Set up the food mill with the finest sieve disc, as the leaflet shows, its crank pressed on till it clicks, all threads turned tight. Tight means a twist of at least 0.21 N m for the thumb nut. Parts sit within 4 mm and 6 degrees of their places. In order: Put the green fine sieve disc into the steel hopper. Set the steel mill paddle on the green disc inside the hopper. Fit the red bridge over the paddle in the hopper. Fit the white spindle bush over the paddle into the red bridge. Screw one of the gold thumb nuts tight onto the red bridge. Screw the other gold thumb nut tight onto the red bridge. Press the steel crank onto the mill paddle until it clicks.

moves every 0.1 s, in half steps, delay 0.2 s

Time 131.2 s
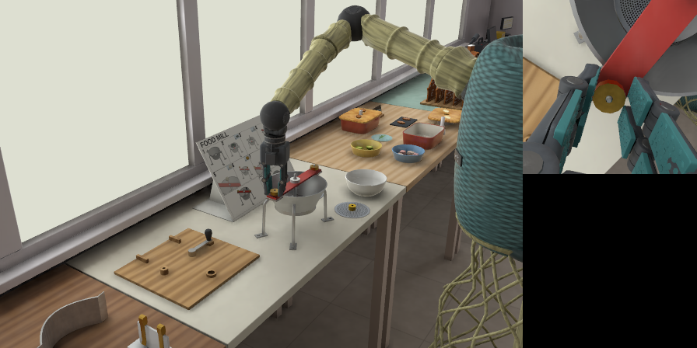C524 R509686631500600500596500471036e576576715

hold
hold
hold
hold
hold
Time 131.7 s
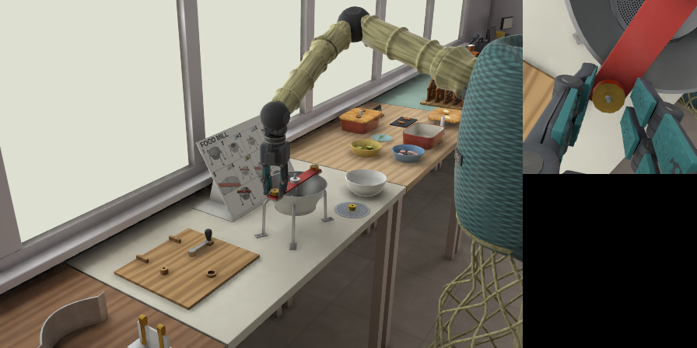C524 R509687630500600500595500468035e576577716

R500500500500456500500
R500498500500412500500e501506502
R501498498500396500500
R501500498500396500500e499510502
R501500498500394500500e501512504
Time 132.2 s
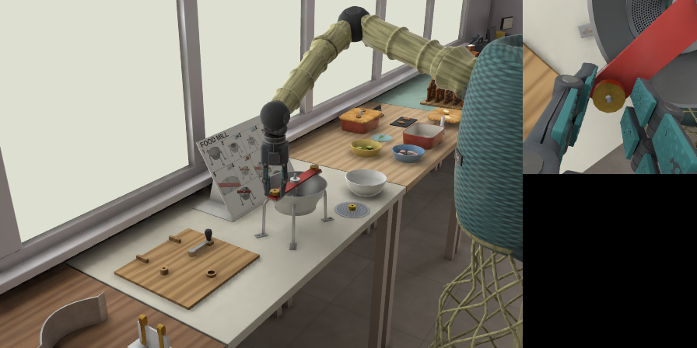C524 R508686630500600500600500499035e577577716

R500500500500394500500
R500500500502394501500e499510502
R501500498502394501500
R501500498500394500500e501508502
R501498498500394500500
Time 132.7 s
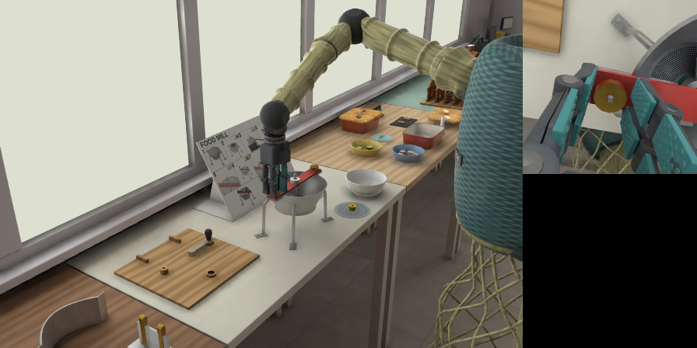C524 R508686631500600500565500576035e577579717

R500500500500394500500e503508505
R500500500500394500500
R500500500502394501500e499508502
R501498498502394501500
R501500498500396500500e503508505
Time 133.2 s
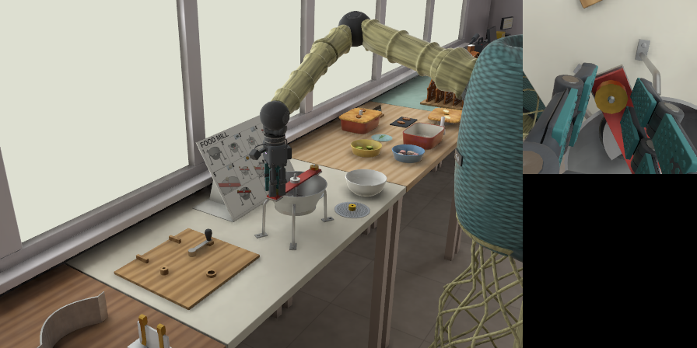C524 R508686631500600499463501593035e577581718

R501500498500396500500
R501500498500394500500e499510502
R501498498500394500500
R500500500500394500500e501506502
R500498500502394501500e501506502
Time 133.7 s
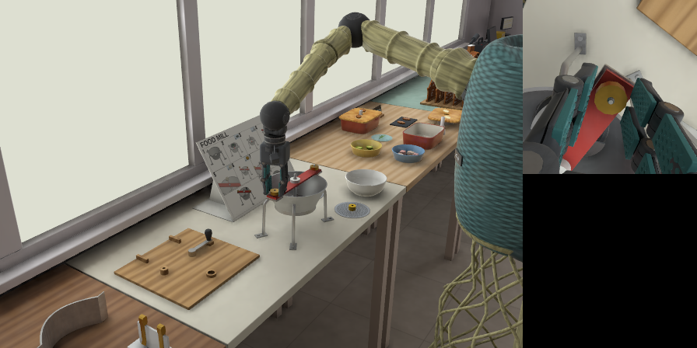C524 R508686631500600500405500531035e577582718

R502500499502394501500
R501500498500394500500e501504502
R501500498500394500500
R500498500500394500500e501508502
R500498500500394500500
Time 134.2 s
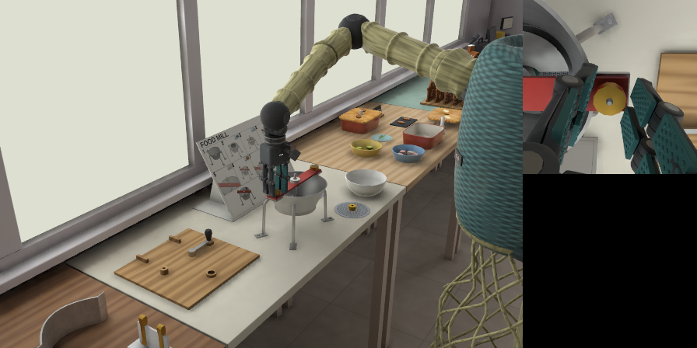C524 R509686630500600500428500431035e577583719

R500500500500400500500e501508502
R501500498500426500500
R501500498500456500479
R501500498500478500500
R501502498500494500500
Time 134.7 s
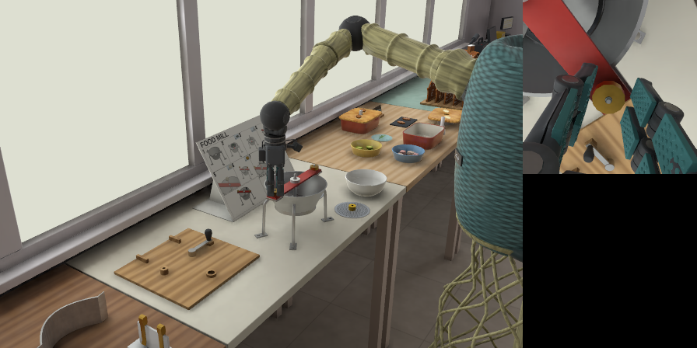C524 R508686631500600500508500400035e578585719

R503502497500534500500e498506499
R503502497500576500500
R503502497500596500500e500498500
R503502497498598499500
R503502497498598499500e500498500
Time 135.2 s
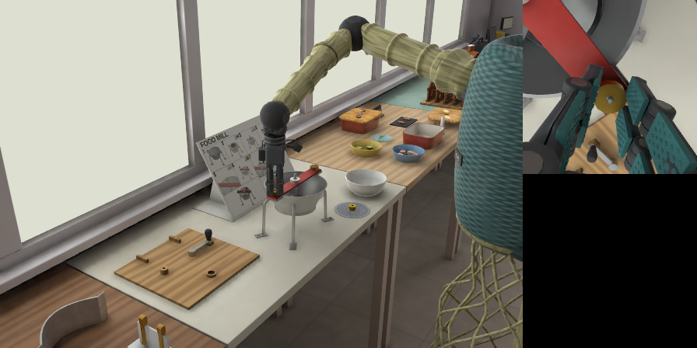C524 R508686631500600500492500400025e578584719

R503502497500598500500e501500502
R503502497500600500500
R503500497498600499500e499498498
R503500497498600499500
R503500497498600499500e499498498
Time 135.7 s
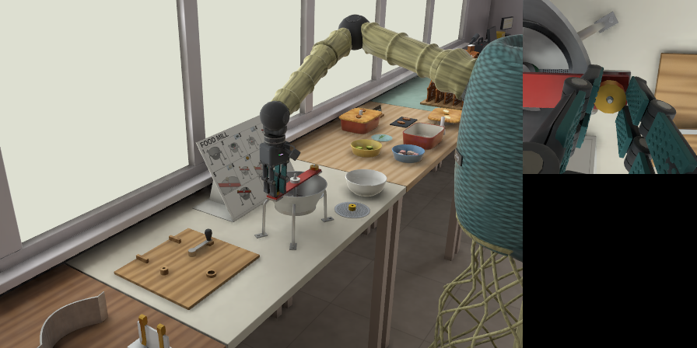C524 R508686631500600501417500444025e577583718

R503500497500600500500e500500500
R503500497500598500500
R503500497500598500500e500498500
R503500497500600500500
R503500497500598500500e500496500
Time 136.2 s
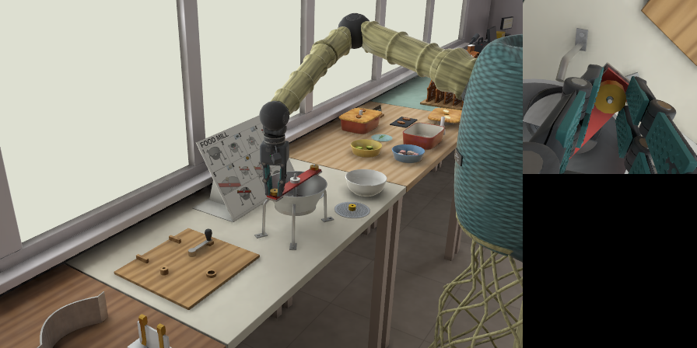C524 R508686631500600500404500530025e577582718

R503500497499596502500
R503500497499588502500e502496501
R503500497500580500500
R503500497498572499500e499500498
R503500497498562499500
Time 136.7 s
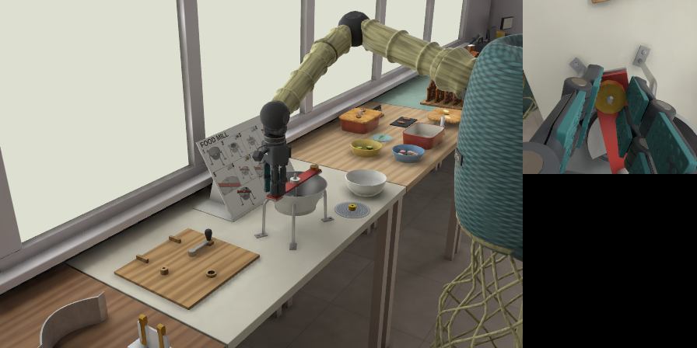C524 R508686631500600500460500592025e577581718

R503500497498550499500
R503500497498542499500e500502500
R503500497500534500500
R503500497498524499500
R503500497499514498500
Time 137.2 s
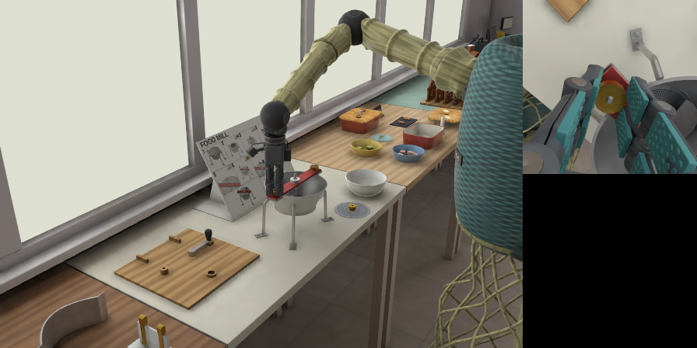C524 R508686631500600500511500599025e577580717

hold
R503500497500502500500
hold
hold
R503500497500524500500e501504502
R503500497500546500500
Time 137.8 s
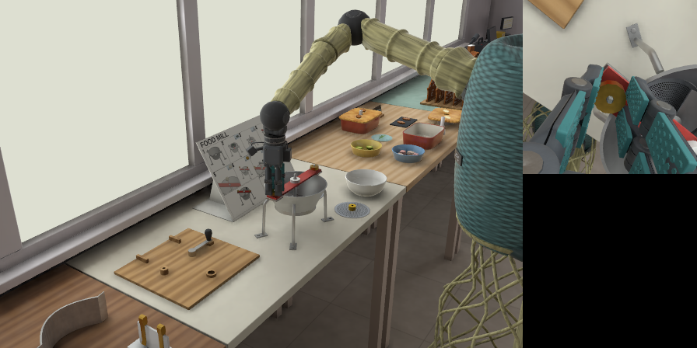C524 R508686631500600500521500598025e577580717

R503500497498542499500
R503500497498526499500
hold
hold
R503498497500502500518
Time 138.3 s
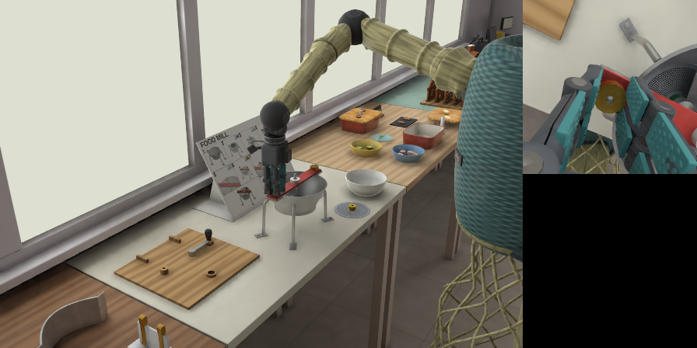C524 R508686631500600500544500590025e577579717

R503498497500500500500
hold
R499498498498500499500
hold
hold
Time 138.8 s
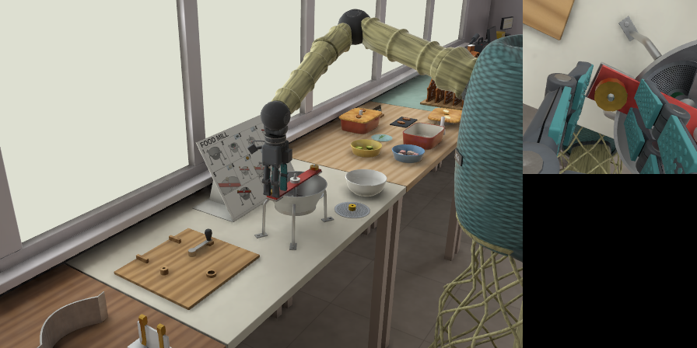C524 R509686630500600500544500590043e577579717

hold
hold
R500480500
R498462499502498501500e508488502
R487458494502490501500
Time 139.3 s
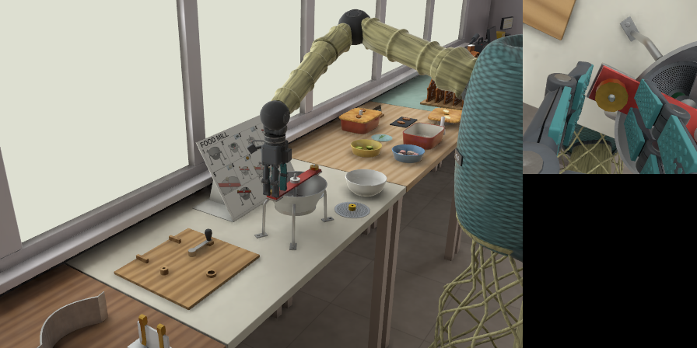C524 R509686630500600499544501590043e577579717

R470470488501480498500
R448482479500472500500
R434492475500466500500e458502463
R428500474500464500500e453512460
R430510474500464500500e452516457
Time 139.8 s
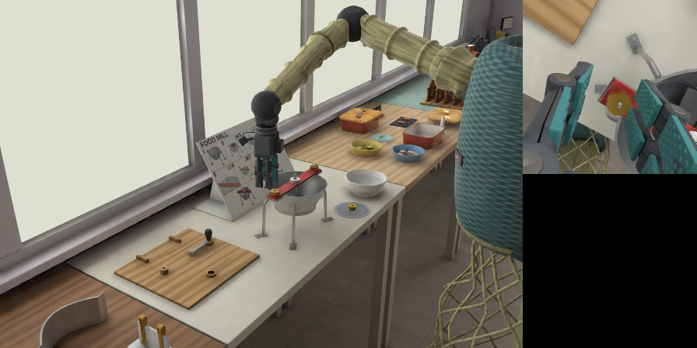C524 R500678628500600500529500596043e575576714

R430518474499464502500e452518455
R432522475499464502500e454522456
R434526475501464502500e456526457
R436532478501464502497
R438538478499464502500
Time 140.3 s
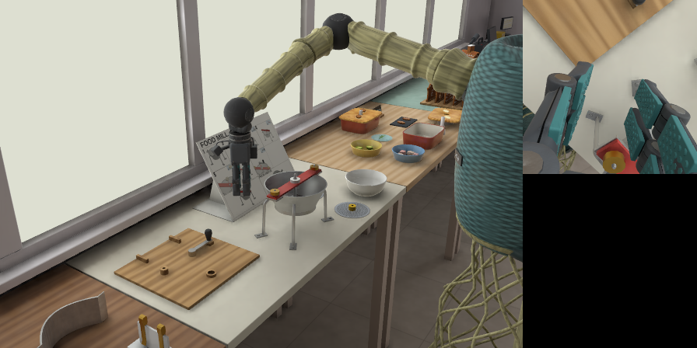C524 R482682621501600500496500600043e562580703

R438540478499464502500
R439544479501464502500e461538454
R443546480501462502500e464544457
R447550481500462500500e468546458
R447552481500464500500e467548453
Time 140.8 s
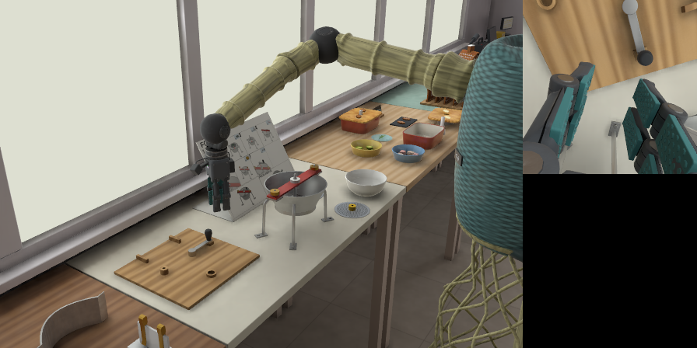C524 R465692615501600500463500593040e551589690

R449554482501464502500
R453556483501464502500
R458556486499466502500
R462556487499468502500e480550461
R470550489501472502500
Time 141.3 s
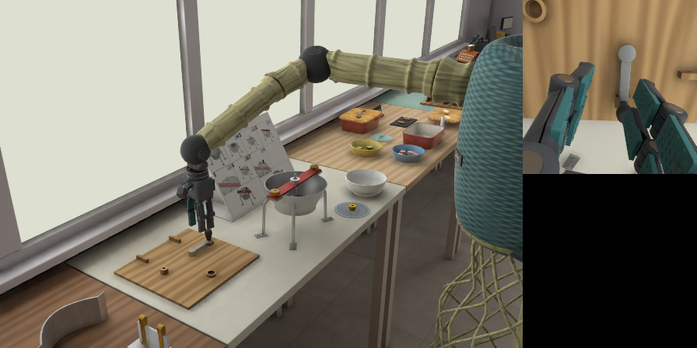C524 R453705611501600500436501577040e542601677

R479542492501478502500
R489528495499484502500
R494518498499490502500
hold
R500504500
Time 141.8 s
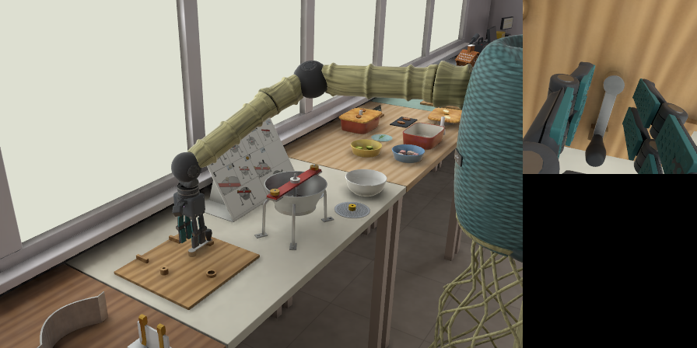C524 R445718608501600500419501559040e538611669

hold
hold
R500514500
R498530501e498524493
R498538501e496530491
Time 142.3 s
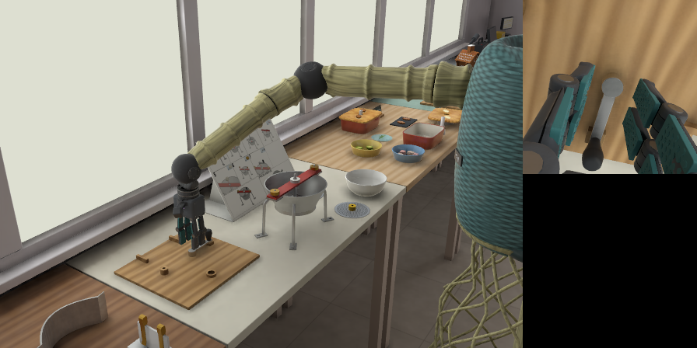C524 R445719608500600500419500558040e538612668

R498532501e496520491
R500524500e498514493
R502516499500500500469e499510496
R501508498e501508498
R500504500
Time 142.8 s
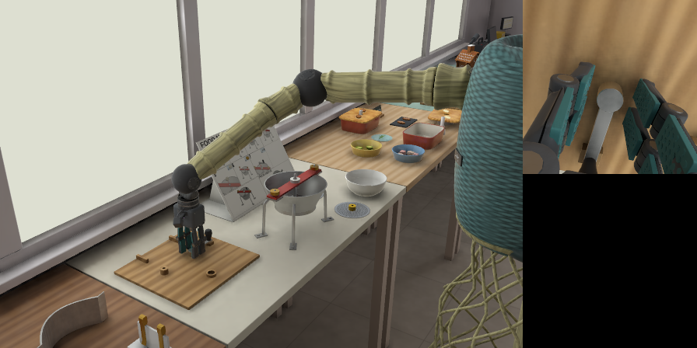C524 R445727609500600500419500559040e537617666

hold
hold
R500478500
R502452501
R508420502e508450525
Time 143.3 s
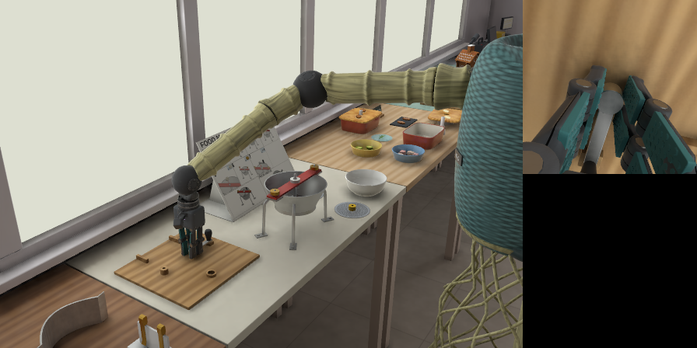C524 R445728609500600500419500559020e537618666

R519406507e513444537
R529398514e520434547
R540404520e528436556
R551410525e535438562
R560416529e540442565
